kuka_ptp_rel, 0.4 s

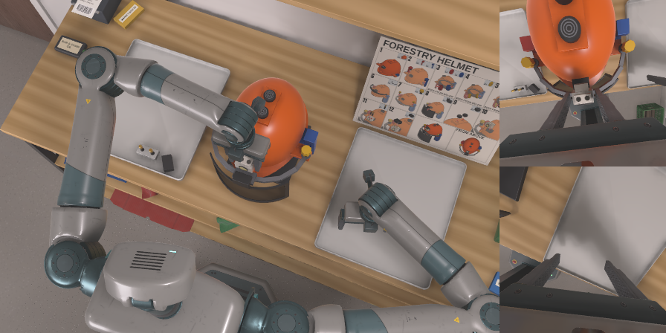R joints 72 72 -81 133 -99 88 46, 425 -360 98, 0 0 -100, 25 -97 0, 111. L joints 102 15 -86 115 104 -91 -83, 456 -18 264, 0 0 -100, -7 -100 0, 60. Torso joints 704. Base. Camera 28 -255 1657, 28 15 -95, 32 -95 -6

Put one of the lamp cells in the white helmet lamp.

R: PTP_REL {A1 0.01, A2 0.01, A3 0.01, A4 0.08, A5 -0.01, A6 0.02, A7 0.07}
L: PTP_REL {A1 2.72, A2 1.40, A3 2.00, A4 -0.31, A5 3.26, A6 -1.43, A7 3.47}
